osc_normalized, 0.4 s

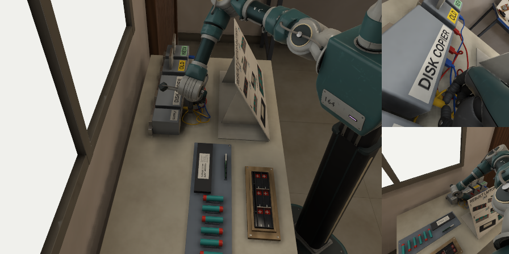R 228 -499 30, 1 0 -100, -70 -72 0, 0, tips 15 37 106, 19 53 109, 7 45 63, -10 43 56, -22 42 51. Base. Camera 826 384 1012, -39 -58 -71, -83 55 1

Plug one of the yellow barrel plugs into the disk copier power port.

[0.041, -0.035, 0.007, -0.001, -0.004, 0.000, 1.00, 0.000, 0.007, -0.006, 0.000, 0.000, 0.000, 0.000, 0.000, 0.000, 0.000, 0.000, 0.000, 0.000, 0.000, 0.000, -0.001, 0.001, -0.001]
